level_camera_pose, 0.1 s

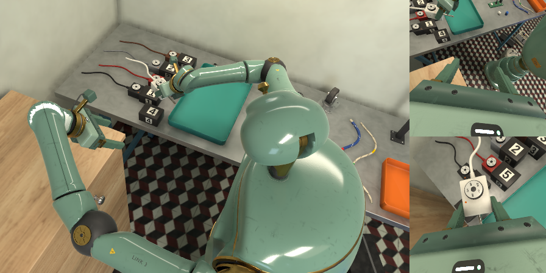R -38 952 959, -38 79 49, 79 0 61, 55. L -164 789 609, 60 70 39, 55 0 -84, 80. Camera 1092, 10 78 62, 99 -12 0
R490738490462579549579500561055 L459697402560570539555500416080

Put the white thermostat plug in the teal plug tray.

R504738488472579555588499547045
